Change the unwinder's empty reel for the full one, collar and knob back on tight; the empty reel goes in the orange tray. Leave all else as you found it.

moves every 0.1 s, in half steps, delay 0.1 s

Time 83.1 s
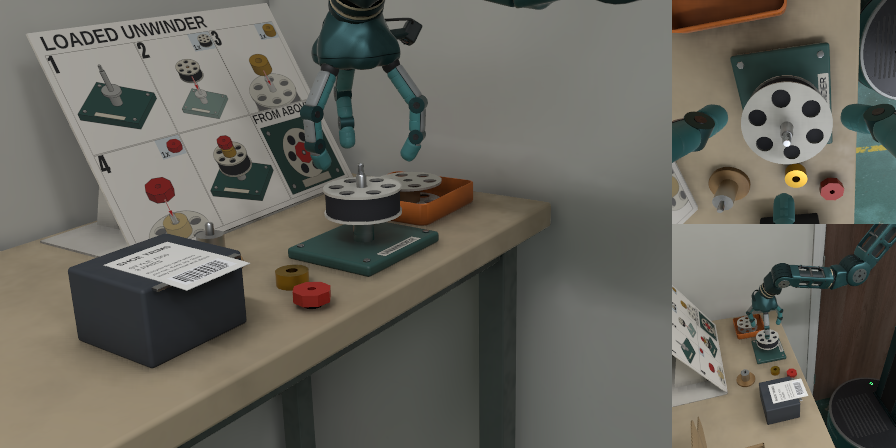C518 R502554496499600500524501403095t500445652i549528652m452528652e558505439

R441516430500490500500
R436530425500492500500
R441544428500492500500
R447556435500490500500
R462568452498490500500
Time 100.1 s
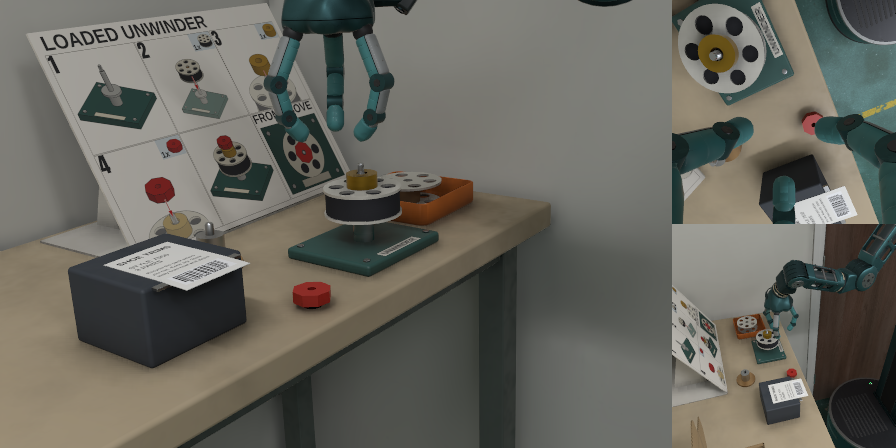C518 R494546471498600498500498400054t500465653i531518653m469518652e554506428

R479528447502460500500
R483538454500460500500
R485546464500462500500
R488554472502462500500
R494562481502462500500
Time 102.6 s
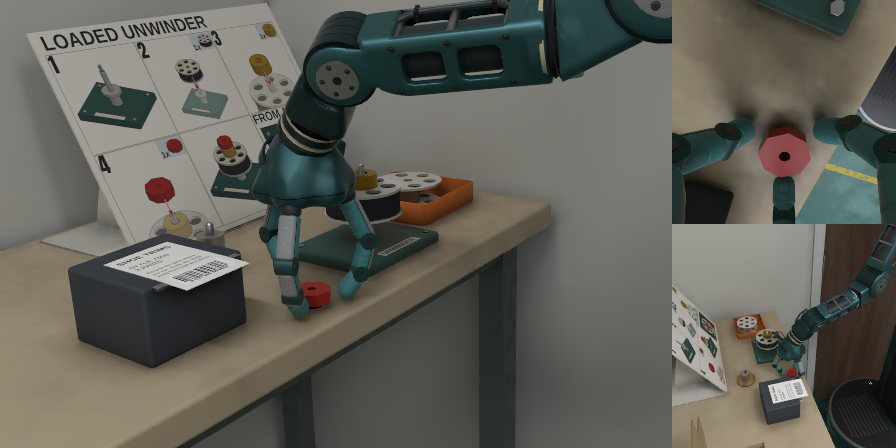C518 R488584457500600499566500425045t500470653i527515653m473516653e561511423

Rt500503499i495497498m505497498
Rt500509496i487493494m513493494
Rt500517491i478487487m522487487
Rt500522489i474485484m526485484
R500498500
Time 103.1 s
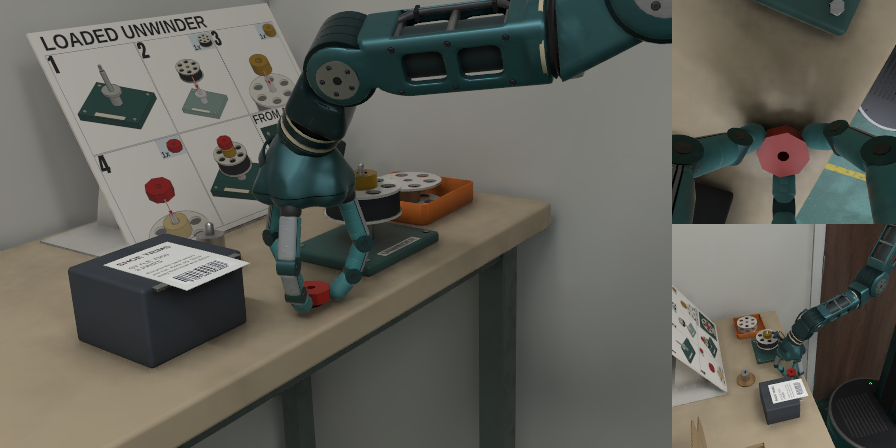C518 R488584457500600499566499425032t500476652i521512652m478512652e561511423

R500486500m525485486
R500470500i476486486
R500446500500502500500
R500426502500504500500
R505414515500506500500
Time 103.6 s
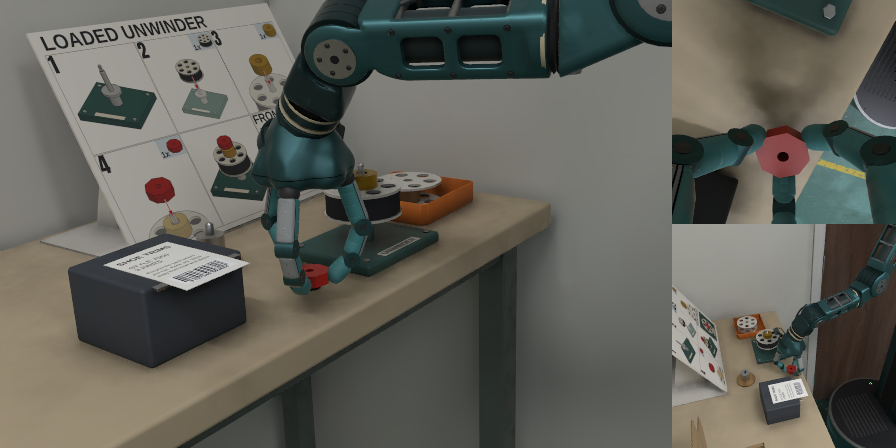C518 R488575457500600500565500424032t500476652i521512652m479512651e562512422

R512414532500506500500
R524428559500506500500
R532448581500506498500
R536460593500508498500
R536464593500506500500
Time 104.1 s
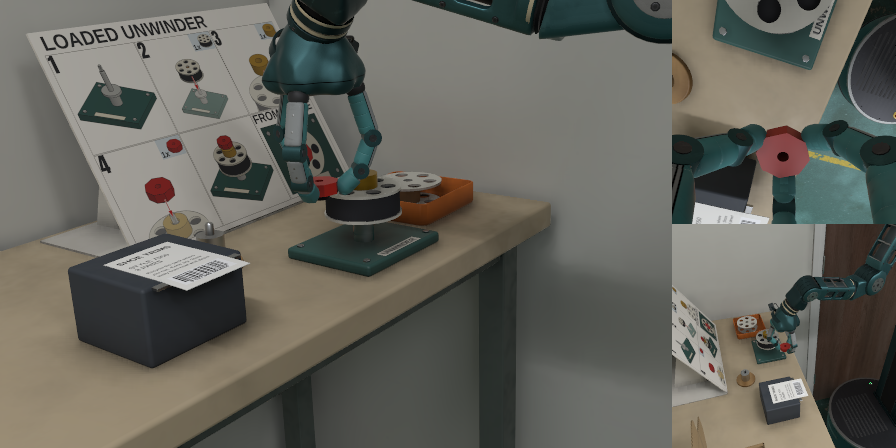C518 R493557471500600500561500421032t500476652i521512652m479512651e562511429

R536466593500506500500
R536468591502506500500
R531490575502506500500
R521512555500506500500
R512528528
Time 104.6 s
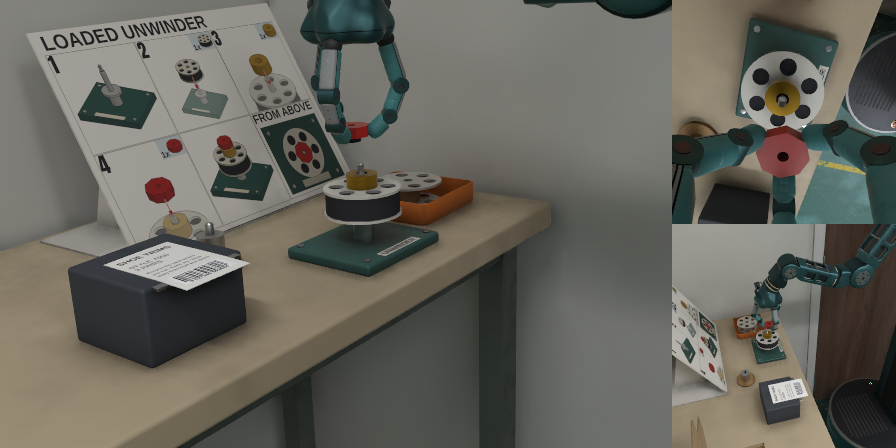C518 R502551493500600500556500417032t500476652i521512652m479512651e562507439

R504528509502502500500
R500520500502502500500i476485486m524485486
Ri476485486m524485486
R500500498i476485486m524485486
Ri476485486m524485486
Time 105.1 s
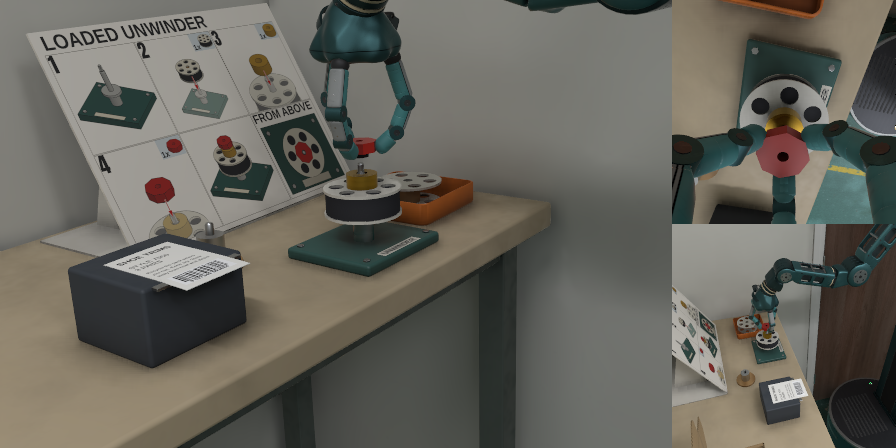C518 R503556496500600500555500416032t500476652i521512652m479512651e563508439

R500502500i476485486m524485487
R500508502i476485486m524485487
R502514502i477484486m524485487
R502518500i477484486m524484486
R502518498i477484486m524484486
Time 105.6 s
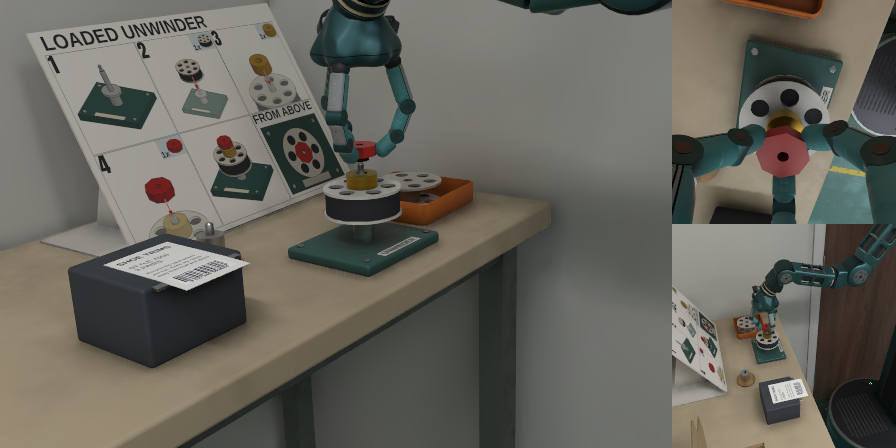C518 R503558496500600500555500416032t500476652i521512652m479512652e563508439

Ri477484486m524484486
R500504500i477484486m524484486
Ri477484486m524484486
Ri477484486m524484486
R500502500498502498500t500523488i474483483m527482483
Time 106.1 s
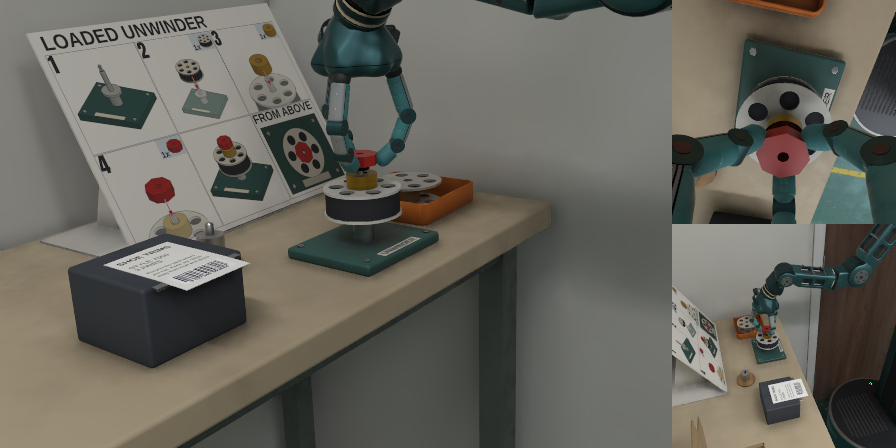C518 R503560496499600500555501416032t500476652i521512652m479512652e563508439

R500502500498514498500t500525486i472481481m529481481
R500502500500528500500t500526486i471481481m529481481
R500502500500548500500i471481481m529481481
R500502500498566498500t500525487i471481481m529481481
R500502500489586498500i472481481m529481481
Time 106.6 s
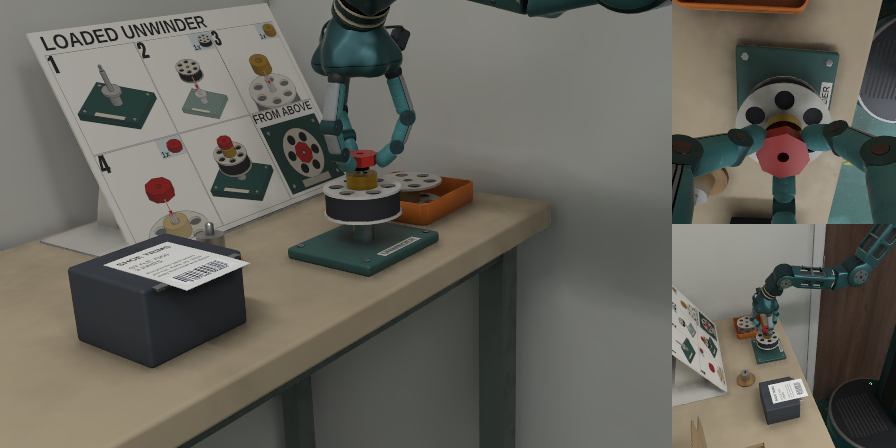C518 R503560496500600499531500405031t500476651i520512651m479512652e560506439

R500502502482600500500i472481481m529481481
R502502502478606504500i472481481m529481481
R502500502479608506500i471481480m529480480
R502500500483608507500i471481480m530480480
R502500500489610508500i471480480m530480480
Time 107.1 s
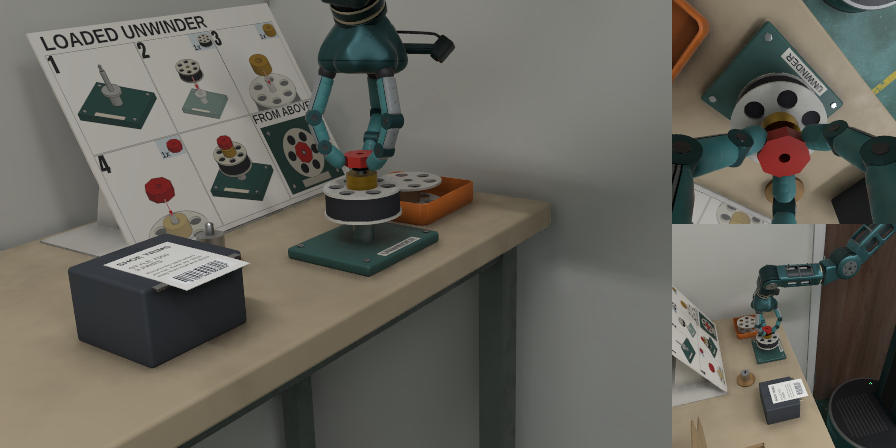C518 R503560496490599487443484419031t500477651i521512652m478512652e550493449

R502500498495610505500i471480480m530480480
R500500498496608503500i471480480m530480479
R500500498498608502500i471480479m530480479
R498498498496608503500i471480479m530480479
R498500498496608503500i471480479m530480479
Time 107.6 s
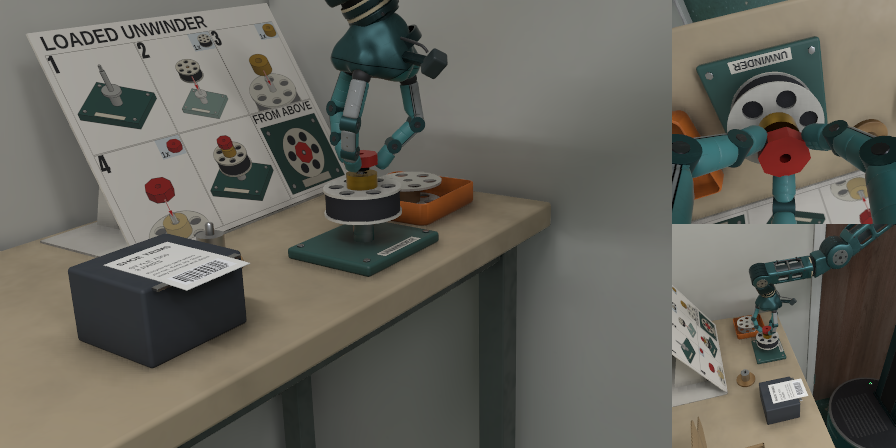C518 R503560496481598502402481505031t500477650i521512652m478513652e546485455

R498500500498608502500i471480480m530480479
R498500500500608502500i471480480m530480479
R498500500500608502500i471480480m530480479
R498500500501608504500t500524489i470480479m530480479
R498500502501608504500i470480479m530480479
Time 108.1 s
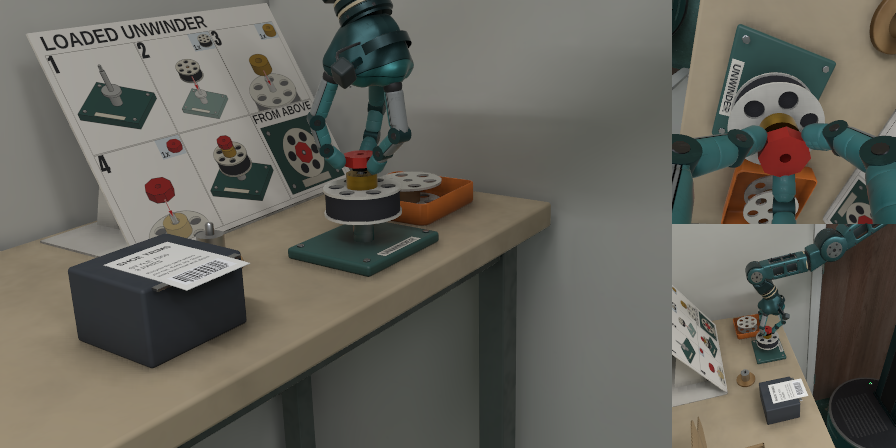C518 R503560495491598516451482585031t500477651i521512652m478513652e547483458

R498500502500608502500i470480479m530480479
R498500502502610502500i470480479m530480479
R498500502502610502500i470480479m530480479
R499500504504610499500i470480479m530480478
R501500504504610499500i470480479m530480479
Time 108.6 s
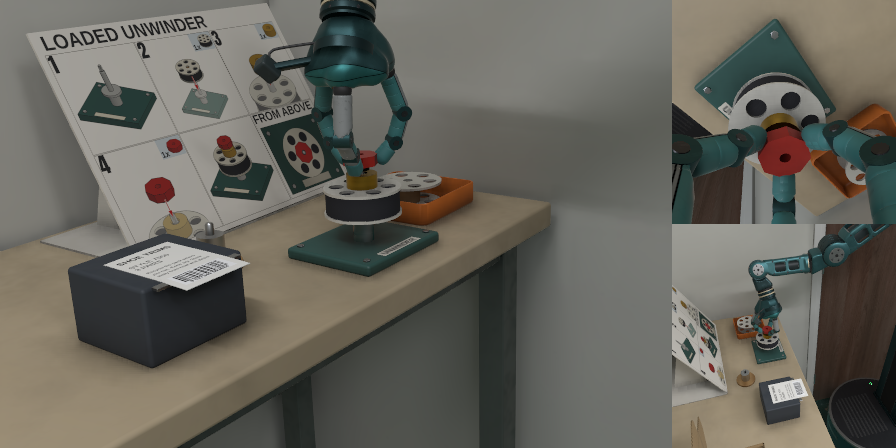C518 R502560496509598515545483588031t500477651i521512652m479512652e552490456

R501500504504608499500i471480479m530480478
R501500504504608499500i470480479m530480479
R503500504504610497500i471480479m530480478
R503500504504610497500i471480479m530480478
R502500502504606497500i471480479m530480478
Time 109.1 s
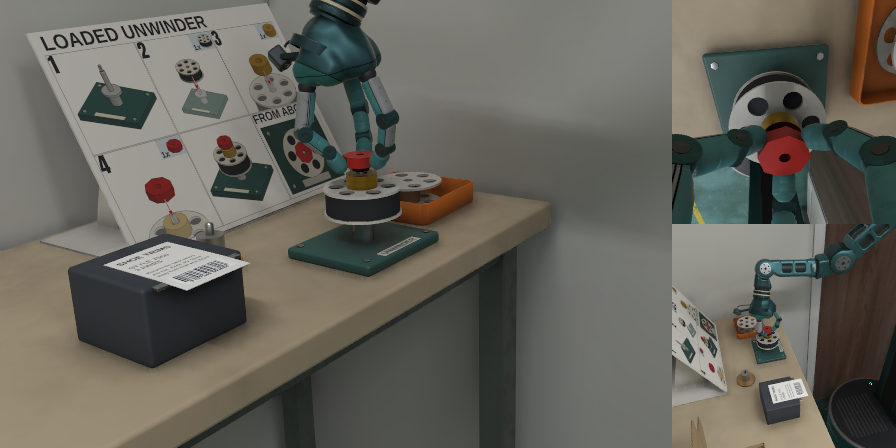C518 R502560496518598499598482510031t500477651i521512652m479512652e556497451

R502500502504586497500i471480479m530480478
R502500502502562498500t500524489i471480479m530480479
R502496500501532496500i471480479m530480479
R502494500i471480479m530480478
R502494500501502496500i471480479m530480478
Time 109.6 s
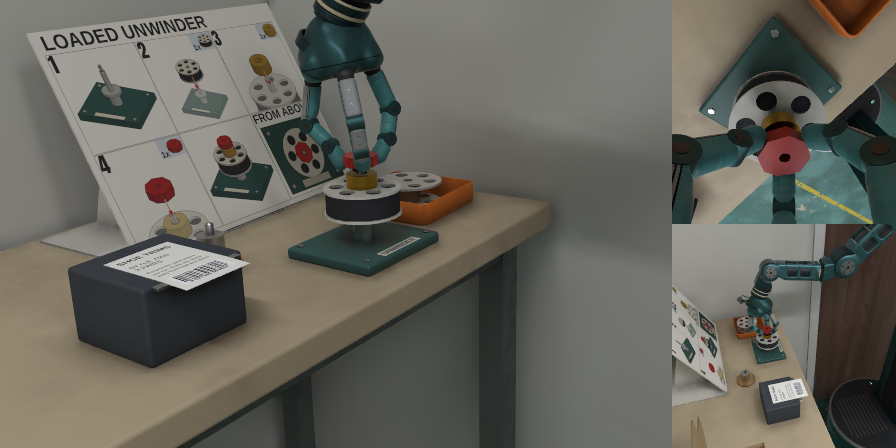C518 R502560496516598490587481455031t500477651i521512652m479512652e557499449

Ri471480479m530480478
Ri471480479m530480478
Ri471480479m530480478
R500494500501500496500t500518492i477484485m524484485
Rt500506498i492494496m509494496
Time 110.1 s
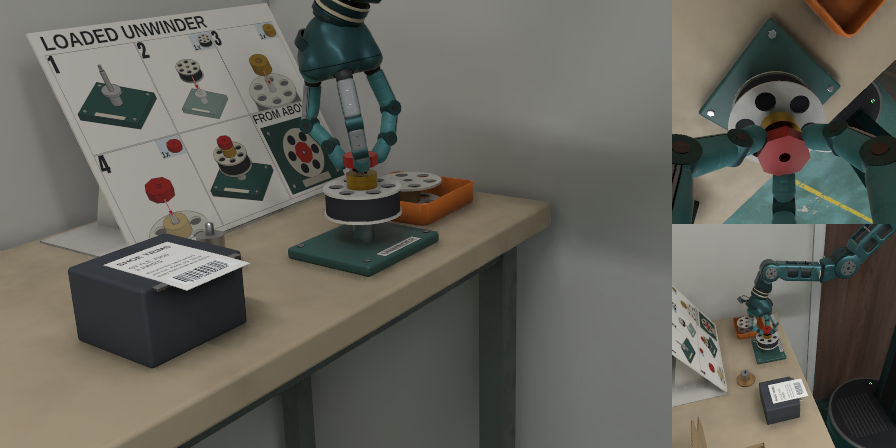C518 R502560496516598491587481454032t500476651i521512652m478512652e557500448

R500496500500498498500t500499500i501500500m499500500
R500498500500490500500t500499500
R500500498500480500500t500498500i501501500m499501500
R500502498500460498500t500498500i501501500m499501500
R500502498500438498500t500494500i506503499m495503499
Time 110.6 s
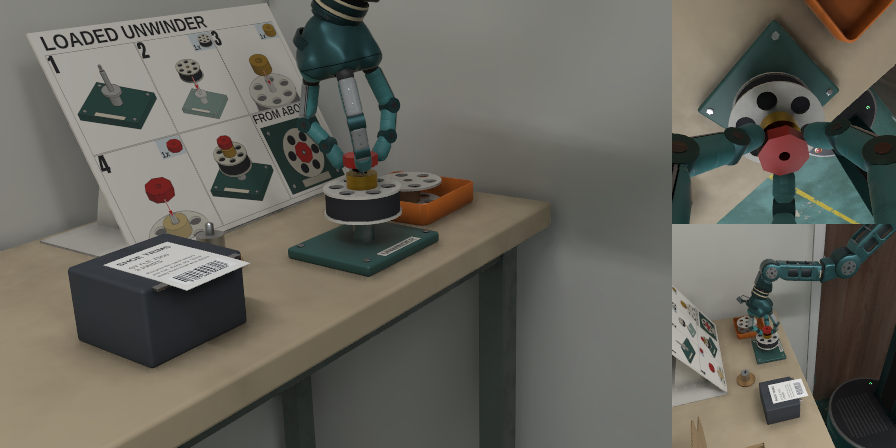C518 R502559496518598494593481469038t500473651i524514653m476514653e557499449

R500502498500416498500t500493500i506504499
R500500498498402500500t500494501i505503500
R502500498498394500500t500498501m498501500
R502498500500392500500
R502500498500390500500
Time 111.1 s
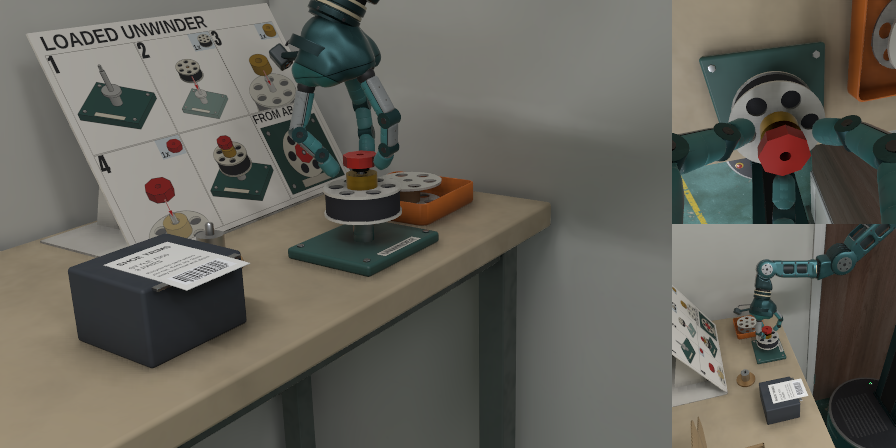C518 R503560496517598509588480544050t500466652i529517652m472516652e555495453

R500500500498390500500
R502500500498392500500
R502498500500392500500
R502500498500392500500
R502498500500392500500
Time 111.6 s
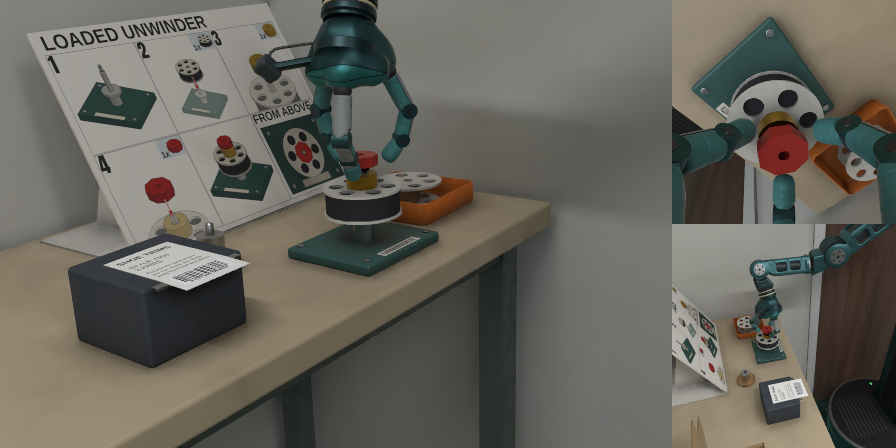C518 R503560496502598520510480598050t500467652i529517653m472516652e549487457

R502498500500392498500
R502500500500392498500
R500500500500390500500
R500500500500390500500
R500498502500392498500
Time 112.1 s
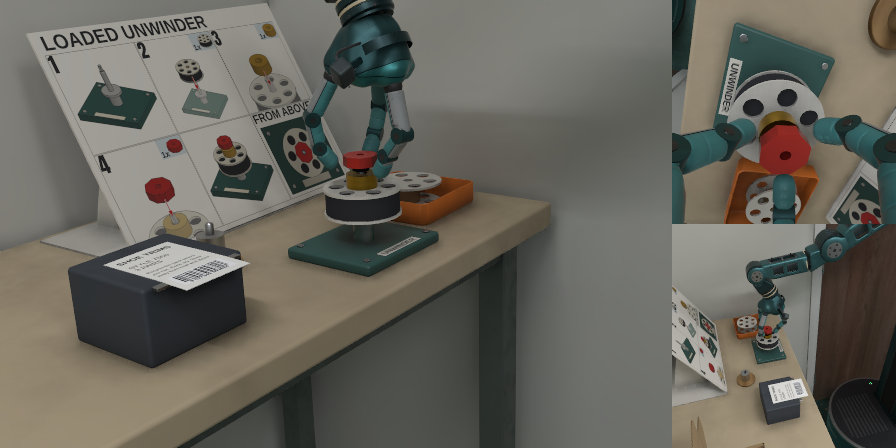C518 R503560496484598512423480561050t500467652i529517653m472516652e545483457

R500498502500392498500
R500500502500392500500
R500502500500392500500
R500500500502392500500
R498500500502390500500
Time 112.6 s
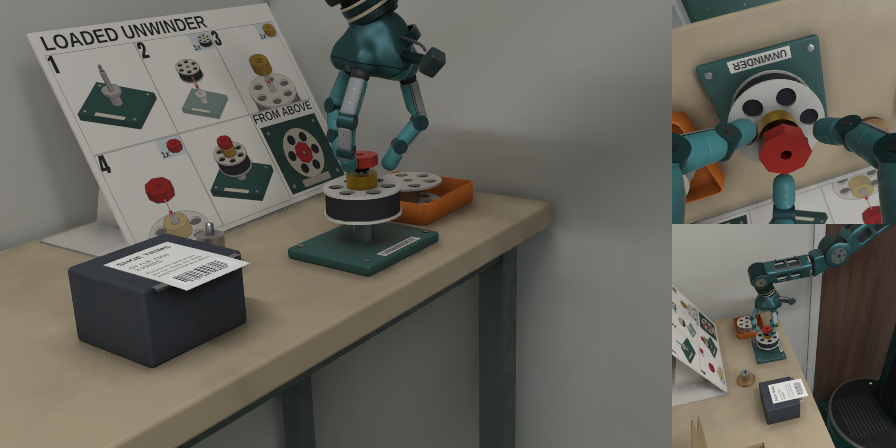C518 R503560496482598493407481468050t500467652i529517653m472516652e547489452

R498502500500390500500
R498500500500392500500
R498500500500392500500
R498500500500396500500
R500500500502414502500
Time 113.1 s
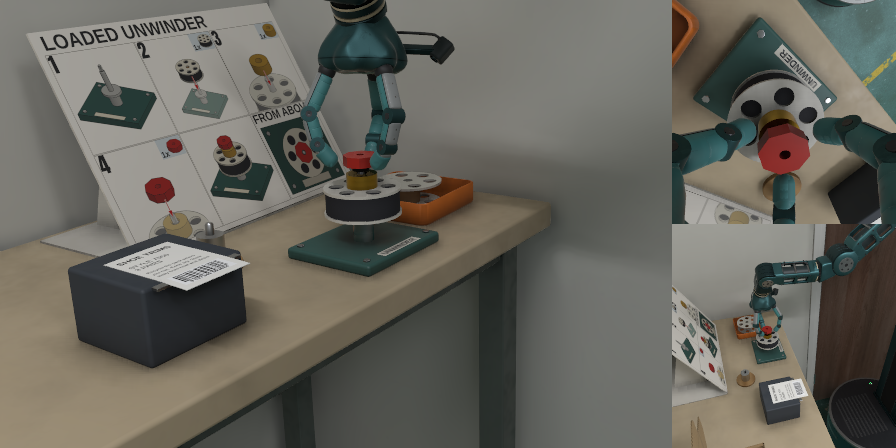C518 R502560496496598481477481405050t500467652i529517653m472516652e552496448

R500500500502440502500
R500500500500468500500
hold
hold
hold
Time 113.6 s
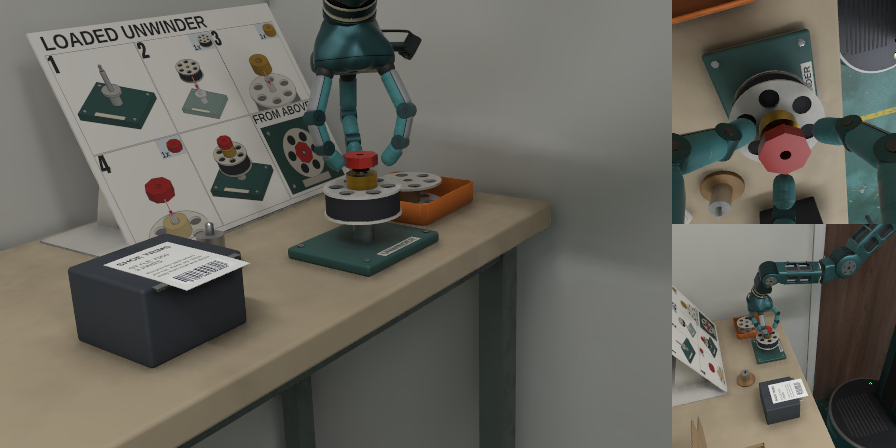C518 R502559496503598481514481403050t500467652i529517653m472516652e554498447

R502502500t500505500i495497500m504498500
R502502500500502502500t500511500i490494500m509495500
R502500500500510502500t500512500i489494500m510494500
R500500500500520500500t500502500i498499499m502499500
R502500500500540498500t500507496i491495495m510494495
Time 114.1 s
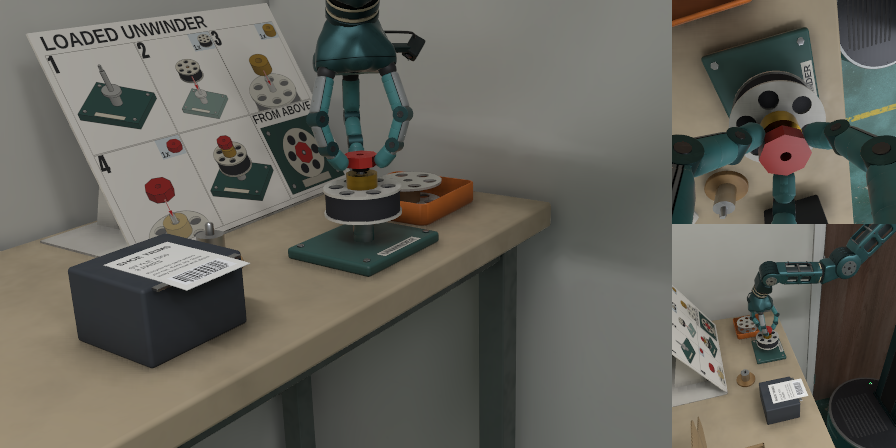C518 R502560496500598481504481402036t500474653i523513653m477513653e554498447

R502500498500562500500t500516492i479488488m521488488
R502500498500584500500t500519491i477487487m523487487
R504498497500600500500i479488488m521488488
R504498497500608500500t500518491i477487487m522487487
R502498498498608500500t500521490i474485485m525485485
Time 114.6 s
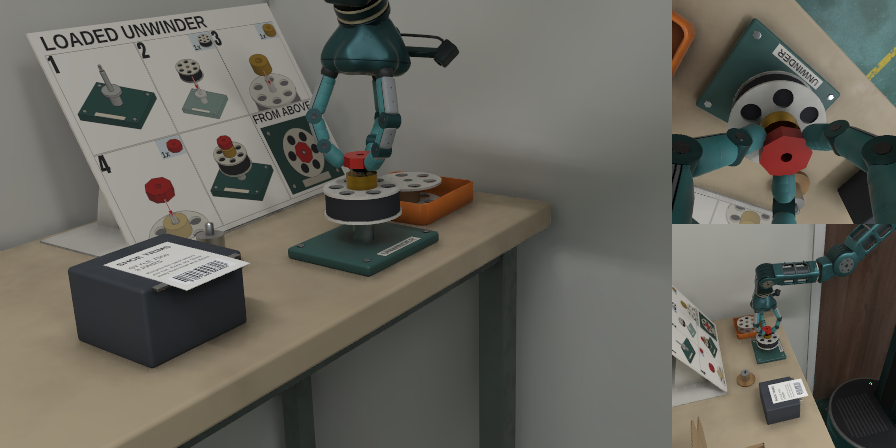C518 R503560496486598488429481432032t500476651i521512651m479512651e550494449

R501498496498608500500t500523488i472483482m528484482
R501498496500608500500t500524488i470483481m529483481
R499498496500608498500
R499498496498610500500
R497498496498610500500
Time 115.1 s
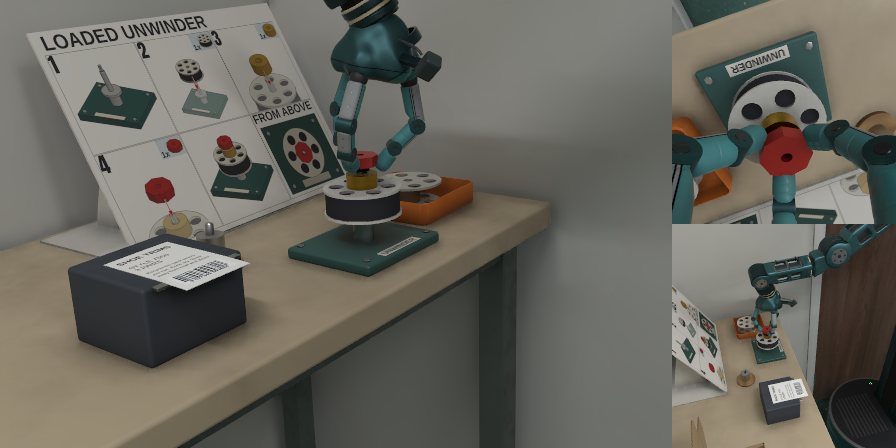C518 R503560496481598503403481514031t500476651i521512651m479512651e546485455

R497498496500608500500
R496498499500608500500
R496498499500608502500
R496498499500608502500
R496498501500610502500
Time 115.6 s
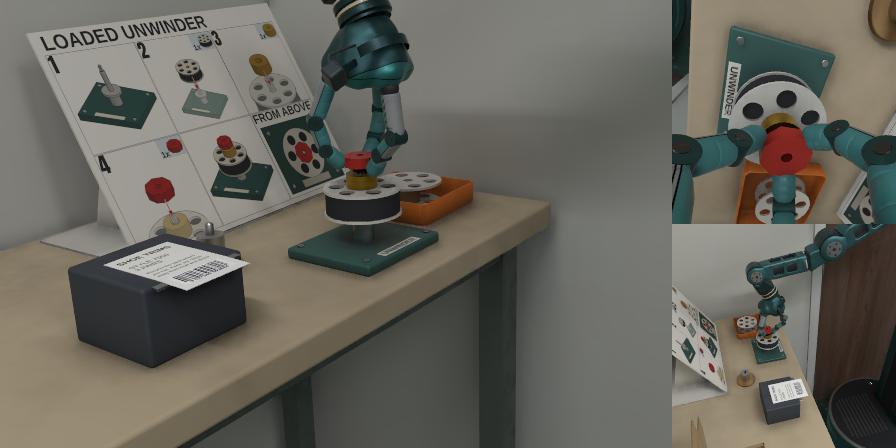C518 R503560495493598518459481589031t500476651i521512651m479512651e546483458

R496498501500610502500
R496498503500608502500
R496498503500608502500
R497498505500610500500
R497498505502608500500
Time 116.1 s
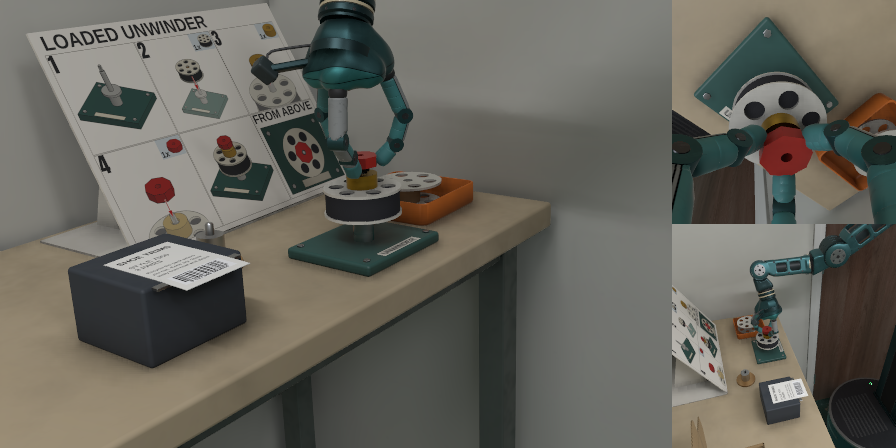C518 R502560495511598515553481582031t500476651i521512651m479512651e552490456

R499498504502608500500
R499498504502608502500
R501498504502610502500
R501498504502610500500
R501498504500604500500
